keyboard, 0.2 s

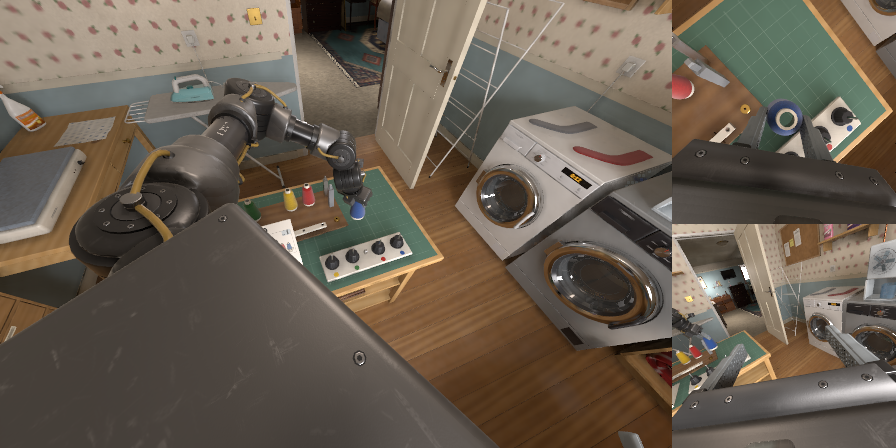R 482 444 -82, 26 7 96, 97 0 -26, 110. L 81 619 551, 23 90 36, 83 1 -55, 46. Base. Head 43 54. Camera 1612, 0 81 59, 100 0 0

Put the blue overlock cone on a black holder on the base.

L> d40 s19 e4 x12
